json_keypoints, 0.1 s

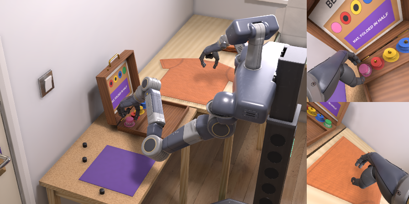R 338 -488 913, 0 0 -100, 100 0 0, 40, tips 15 19 124, 24 74 125, 6 75 125, -10 40 66, -22 39 60. L 569 15 842, 2 1 -100, -100 0 -2, 48, tips 15 -16 124, 24 -78 125, 6 -78 125, -10 -41 61, -21 -39 55. Base. Camera -210 1527 2030, 33 -77 -55, -92 -40 0
{"right": {"points": [337.9, -488.0, 1032.7, 307.5, -487.7, 912.8, 367.7, -487.7, 912.7], "thumb": [15.3, 19.1, 124.1], "index": [23.6, 74.0, 125.2], "middle": [6.0, 74.5, 125.0], "ring": [-10.0, 40.2, 65.8], "little": [-21.5, 39.2, 59.5]}, "left": {"points": [566.2, 14.6, 961.6, 534.7, 15.3, 841.0, 602.3, 15.6, 842.2], "thumb": [14.9, -15.6, 124.2], "index": [24.1, -77.8, 125.2], "middle": [6.3, -78.4, 125.4], "ring": [-9.8, -40.6, 60.9], "little": [-21.4, -39.2, 55.2]}, "base": [0.0, 0.0, 0.000]}

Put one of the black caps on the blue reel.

{"right": {"points": [337.7, -487.7, 1033.0, 307.2, -487.5, 913.1, 367.6, -487.5, 912.9], "thumb": [15.4, 18.9, 124.1], "index": [23.6, 73.8, 125.2], "middle": [6.0, 74.9, 124.9], "ring": [-10.1, 40.3, 65.5], "little": [-21.1, 38.4, 59.7]}, "left": {"points": [558.0, 50.0, 971.1, 526.0, 50.8, 850.5, 594.2, 51.1, 851.7], "thumb": [15.0, -15.3, 124.2], "index": [24.1, -78.0, 125.2], "middle": [6.3, -78.5, 125.4], "ring": [-9.8, -40.6, 62.9], "little": [-21.4, -39.2, 58.2]}}
